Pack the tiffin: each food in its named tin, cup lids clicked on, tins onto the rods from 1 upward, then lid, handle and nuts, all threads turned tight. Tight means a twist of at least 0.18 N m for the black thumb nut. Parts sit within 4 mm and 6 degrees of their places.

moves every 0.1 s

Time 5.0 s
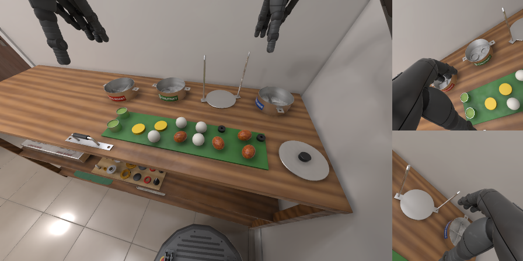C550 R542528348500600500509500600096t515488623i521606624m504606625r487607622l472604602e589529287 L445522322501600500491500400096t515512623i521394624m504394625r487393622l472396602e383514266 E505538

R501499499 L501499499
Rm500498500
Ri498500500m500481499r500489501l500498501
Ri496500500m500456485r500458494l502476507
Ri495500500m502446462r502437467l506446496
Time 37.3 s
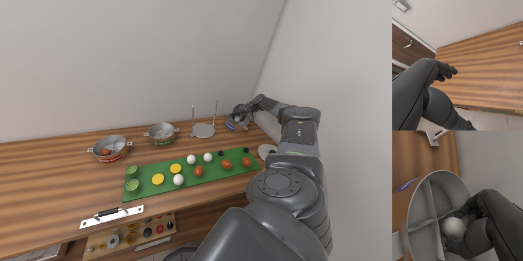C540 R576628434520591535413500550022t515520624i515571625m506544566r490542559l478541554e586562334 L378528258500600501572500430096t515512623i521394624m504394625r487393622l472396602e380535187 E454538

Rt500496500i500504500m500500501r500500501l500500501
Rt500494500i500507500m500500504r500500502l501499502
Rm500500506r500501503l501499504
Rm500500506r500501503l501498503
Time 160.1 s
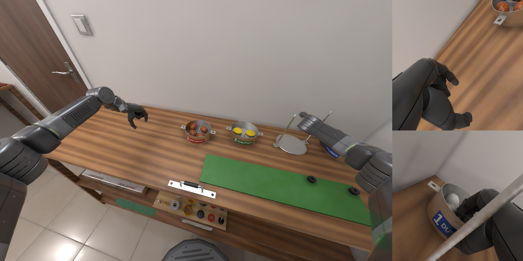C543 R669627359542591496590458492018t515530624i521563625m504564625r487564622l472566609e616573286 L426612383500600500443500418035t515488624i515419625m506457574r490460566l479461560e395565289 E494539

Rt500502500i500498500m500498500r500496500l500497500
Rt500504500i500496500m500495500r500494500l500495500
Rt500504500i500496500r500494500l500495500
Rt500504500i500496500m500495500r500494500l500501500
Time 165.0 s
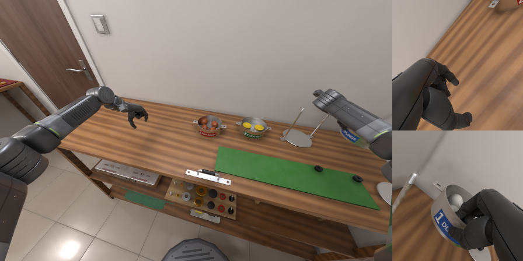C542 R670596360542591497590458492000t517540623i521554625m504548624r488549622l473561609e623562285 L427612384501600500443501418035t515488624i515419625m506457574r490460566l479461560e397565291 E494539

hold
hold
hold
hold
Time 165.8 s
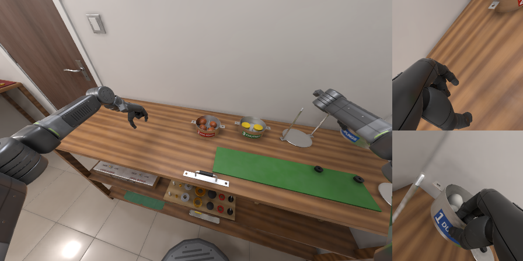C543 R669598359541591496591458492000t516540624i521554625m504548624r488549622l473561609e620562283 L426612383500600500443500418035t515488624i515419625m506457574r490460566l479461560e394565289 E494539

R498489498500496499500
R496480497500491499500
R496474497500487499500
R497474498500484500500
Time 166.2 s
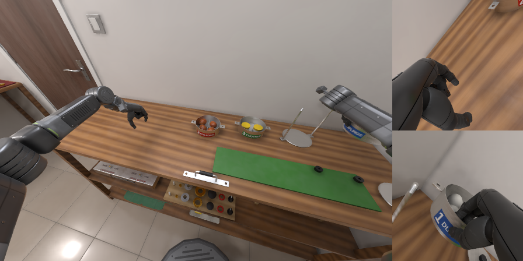C543 R668591359542591503591458505000t516540624i521554625m504548624r488549622l473561609e624560278 L426611383500600500443500418035t515488624i515419625m506457574r490460566l479461560e394565289 E494539

R498475498499482500500
R497476498499481499500
R497477498500481499500
R497478498500480500500
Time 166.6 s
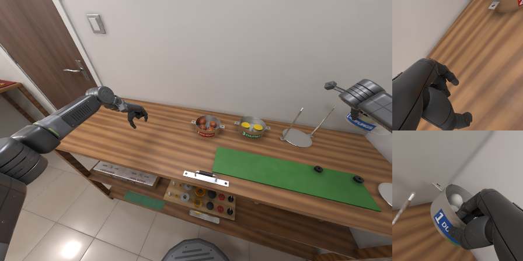C543 R667582359539591513586459531000t516540624i521554625m504548624r488549622l473561609e629557267 L426611383500600500443500418035t515488624i515419625m506457574r490460566l479461560e394565289 E494539

R497479497500480500500t496535480r501493496
R497480497500481499500
R497482498500481499500
R496483499500481500500
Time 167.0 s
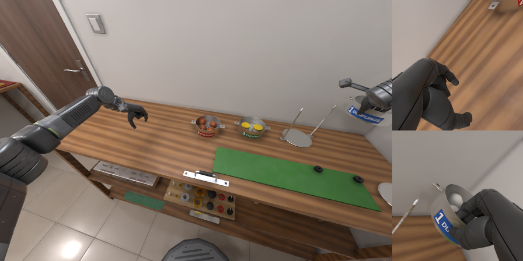C543 R666575359533591523573460555000t516540624i521554625m504548624r488550622l473561609e633555257 L426611383500600500443500418035t515488624i515419625m506457574r490460566l479461560e394565289 E494539

R494485499500481500500
R492487499500481499500
R492488499500481499500
R492489499501481500500
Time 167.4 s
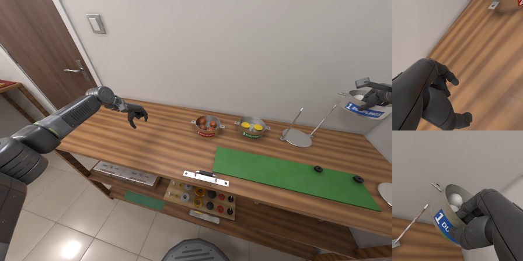C543 R663570360525592531555460573000t516540624i521554625m504548624r488550622l473561609e635554250 L426612383500600500443500418035t515488624i515419625m506457574r490460566l479461560e394565289 E494539

R491489499501481500500
R490490499500480499500
R489491499500480499500
R488493500500481499500
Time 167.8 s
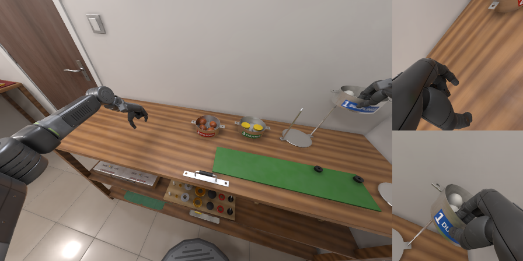C543 R658568360515592536532461586000t516540624i521554625m504548624r488550622l473561609e635554247 L426612383500600500443500418035t515488624i515419625m506457574r490460566l479461560e394565289 E494539

R487494500501481500500
R485495500501480500500
R484497500500481499500
R482499501500481499500
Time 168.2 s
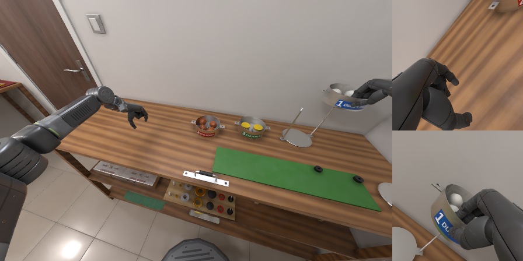C543 R652567361504592539506461592000t516540624i521554625m504548624r488550622l473561609e635554247 L426611383500600500443500418035t515488624i515419625m506457574r490460566l479461560e394565289 E494539

R481501501500480499500
R481503501501480500500
R483507502501482500500
R487511501500484499500
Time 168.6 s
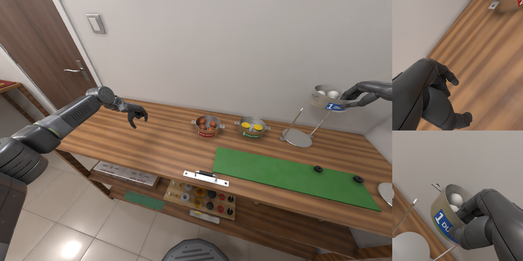C543 R645570362494592538481462590000t516540624i521554625m504548624r488550622l473561609e635554250 L426612383500600500443500418035t515488624i515419625m506457574r490460566l479461560e394565289 E494539

R492516500500489499500t495535480
R495520499501494500500
R498520498501497500500
R499517497501499500500
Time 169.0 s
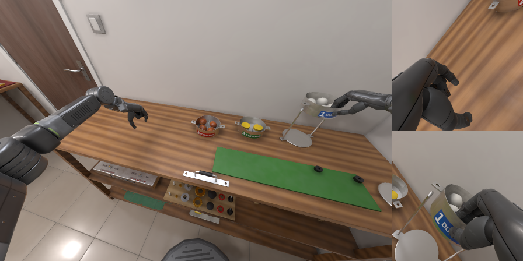C543 R643580362491593537472462588000t516540624i521554625m504548624r488550622l473561609e634555251 L426611383500600500443500418035t515488624i515419625m506457574r490460566l479461560e394565289 E494539

R499509498
R499501499502500500500
hold
hold
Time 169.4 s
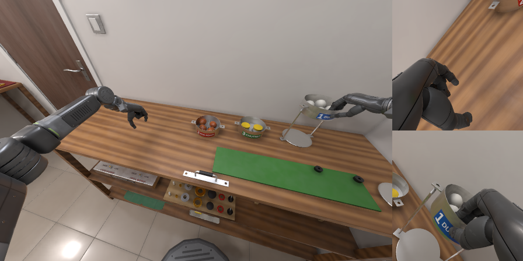C543 R643582363490592538472461588000t516540624i521554625m504548624r488550622l473561609e635555250 L426611383500600500443500418035t515488624i515419625m506457574r490460566l479461560e394565289 E494539

R498498498501501501500
R498499497501502502500
R499501497
R499501498
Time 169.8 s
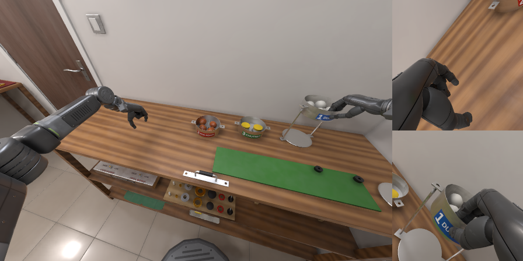C543 R643583362489592538475461588000t516540624i521554625m504548624r488550622l473561609e635555249 L426611383500600500443500418035t515488624i515419625m506457574r490460566l479461560e394565289 E494539

R499501499501499500500
R499501499501498500500
hold
R499499498
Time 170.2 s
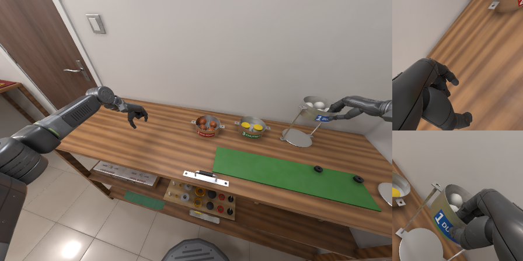C543 R643584362488592538473461588000t516540624i521554625m504548624r488550622l473561609e635555250 L426612383500600500443500418035t515488624i515419625m506457574r490460566l479461560e394565289 E494539

R499499498501502500500
R498499498501503500500
hold
R499498499
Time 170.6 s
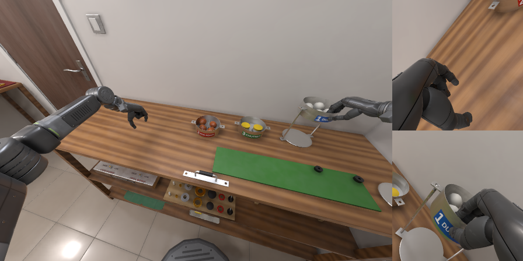C543 R643585362489592538476461589000t516540623i521554625m504549624r488550622l473561609e635555249 L426611383500600500443500418035t515488624i515419625m506457574r490460566l479461560e394565289 E494539

R499500499
R499501499501499500500
hold
hold
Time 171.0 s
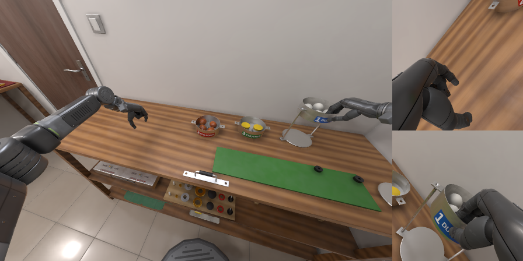C543 R643586362489592538475460588000t516540623i521554625m504549624r488550622l473561609e635555249 L426612383500600500443500418035t515488624i515419625m506457574r490460566l479461560e394565289 E494539

hold
R499507498
R500518498
R500527498
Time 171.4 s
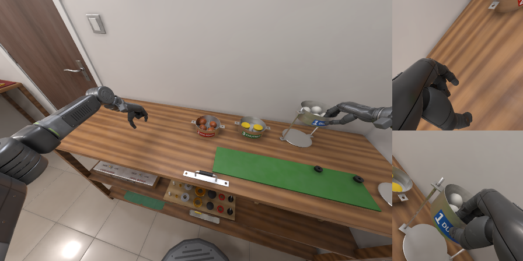C543 R643592362489592538475460588000t516540623i521554625m504549624r488550622l473561609e635556249 L426612383500600500443500418035t515488624i515419625m506457574r490460566l479461560e394565289 E494539

R500530499
R500532499500500499500
R499531499
R499532498
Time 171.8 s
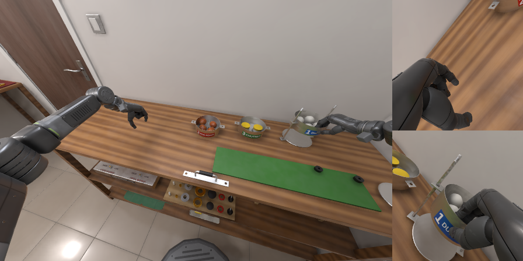C543 R643607362489592537474461589000t515540623i521554625m504549624r488550622l473561609e634557250 L426612383500600500443500418035t515488624i515419625m506457574r490460566l479461560e394565289 E494539

R499532498
R499531499
R499529499t496534481
R499523499501499500500
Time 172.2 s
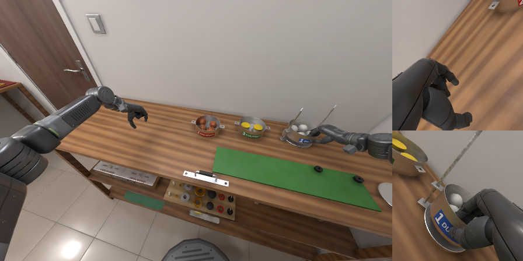C543 R643622362489592537474461589000t516540624i521554625m504549624r488550622l473561609e634561254 L426612383500600500443500418035t515488624i515419625m506457574r490460566l479461560e394565289 E494539

R499515499
R499506499501500500500
hold
hold
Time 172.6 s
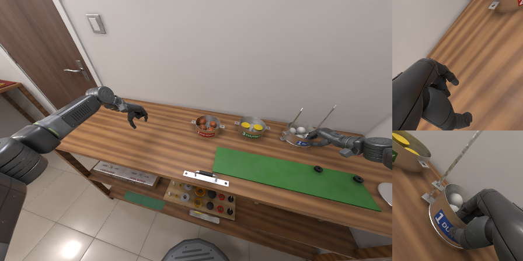C543 R643625362489592537474461588000t516540623i521554625m504549624r488550622l473561609e633563255 L426611383500600500443500418035t515488624i515419625m506457574r490460566l479461560e394565289 E494539

hold
R499499499500500500500t497526488i498482492m501494497r501494497
Rt498509497i499494498m500498499r500498499
Rt499500500i498500500m500501500r500501500l500501500
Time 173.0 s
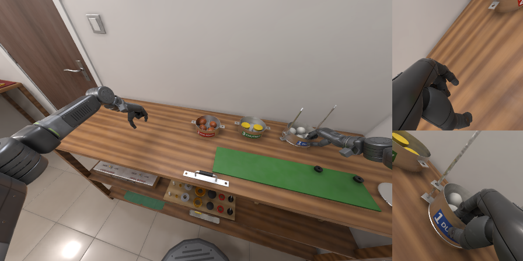C543 R643625362489592537474462589000t517539624i523554626m505549624r488551622l473561609e633563255 L426612383500600500443500418035t515488624i515419625m506457574r490460566l479461560e394565289 E494539

Rt498499500i497501500l500502500
Ri499502500m500502500r500502500l500502500
Rt499498499i500502499m500502499r500502500l500503500
Rt499495499i500505499m500508500r500507500l500506500
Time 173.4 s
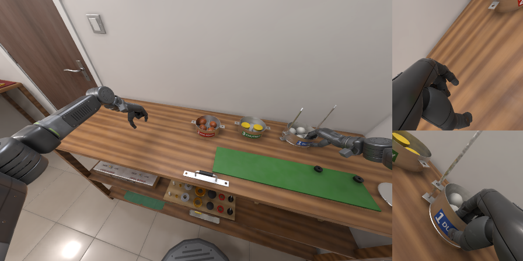C543 R643625362489592537474461589003t516537624i521557625m505552624r488553622l473564609e633563255 L426612383500600500443500418035t515488624i515419625m506457574r490460566l479461560e395565289 E494539

Rt499491500i500507500m500511501r500508499l500507500
Rt499494501r500509500l500504500
Rr500506500l500500501
R499495499l500497501
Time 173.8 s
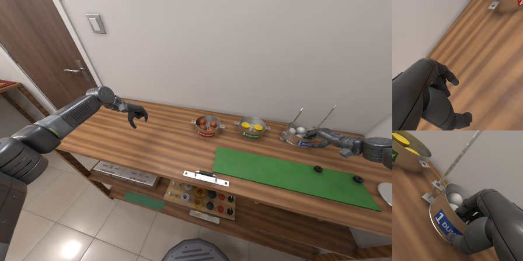C543 R643625362489592537474461588018t515530624i521563625m504562625r488563622l473569609e633563255 L426612383500600500443500418035t515488624i515419625m506457574r490460566l479461560e395565289 E494539

R499485499t500501500m500501500
R498475499
R492473498
R482477497500501500500
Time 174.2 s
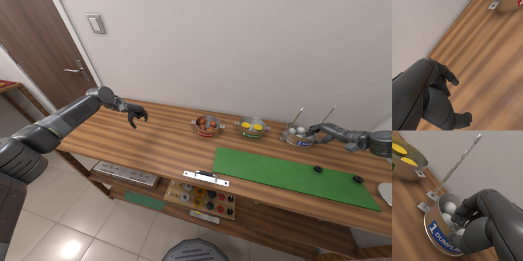C543 R641616362489592537474461589018t515530624i521563625m504563625r488564622l473566610e634560253 L426611383500600500443500418035t515488624i515419625m506457574r490460566l479461560e394565289 E494539

R466485496500503500500
R452493495500504500500
R455496496501503500500
R467496497501503500500
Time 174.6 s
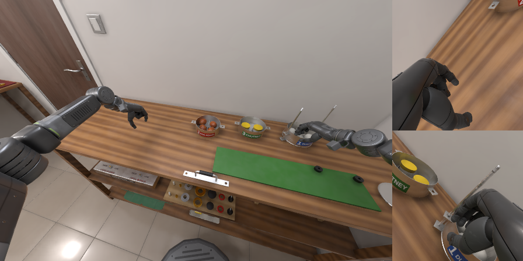C543 R624613361491592538479461589018t515530624i521563625m504563625r488564622l473566610e635556247 L426612383500600500443500418035t515488624i515419625m506457574r490460566l479461560e395565289 E494539

R472497497
R472498497500502500500
R473498497500503500500
R473498497500503500500
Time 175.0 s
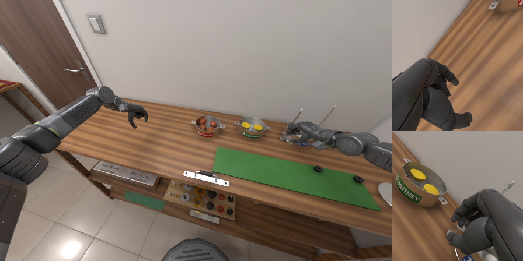C543 R613613360493592539482461590018t515530624i521563625m504563625r488564622l473566610e635556246 L426612383500600500443500418035t515488624i515419625m506457574r490460566l479461560e395565289 E494539

R473498497500503500500
R473498497500503500500
R473497497500503500500
R472497497501503500500
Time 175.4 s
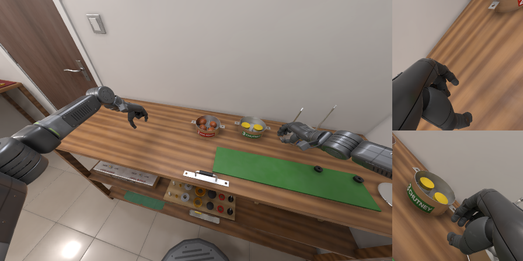C543 R601613359494592539485461591018t515530624i521563625m504563625r488564622l473566610e635556247 L426612383500600500443500418035t515488624i515419625m506457574r490460566l479461560e395565289 E494539

R458498496501505500500
R443498496501507500500
R434496499501508500500
R433495504501508500500e485524545
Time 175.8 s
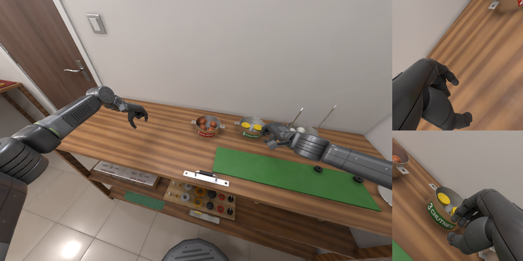C543 R577612358498591540495460591018t515530624i521563625m504563625r488564622l473566610e633562256 L426612384500600500443500418035t515488624i515419625m506457574r490460566l479461560e395565289 E494539

R434496511501508500500
R436496517501508500500
R438497520500508500500
R438497521500507500500
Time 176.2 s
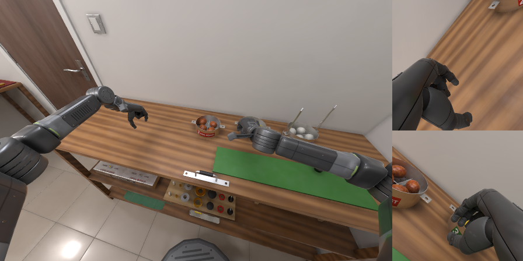C543 R550611366502591541505459591018t515530624i521563625m504563625r488564622l473566610e620575281 L426612383500600500443500418035t515488624i515419625m506457574r490460566l479461560e395565289 E494539

R437497521501507500500e444519554
R438497521501507499500e440513549
R439496521501505499500e438510541
R441497521500504500500e438507533
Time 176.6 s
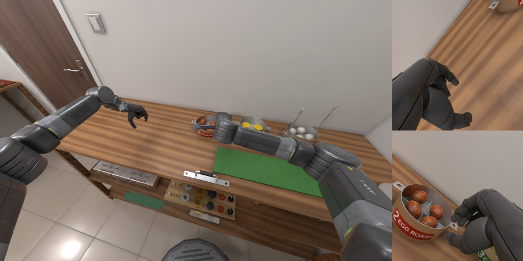C543 R524610376507591541513458590018t515531624i521564625m504563625r488564622l473566610e595581301 L426612383500600500443500418035t515488624i515419625m506457574r490460566l479461560e395565289 E494539

R452498517501504500500e448504523
R464502511e460503515
R480508506
R493513502
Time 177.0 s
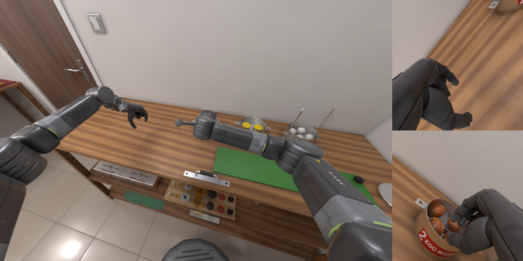C543 R511612380508591541516458589018t515531624i521564625m504563625r488564622l473566610e578583309 L426612383500600500443500418035t515488624i515419625m506457574r490460566l479461560e395565289 E494539

R500511499500500501500
R501503499
hold
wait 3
R502500499
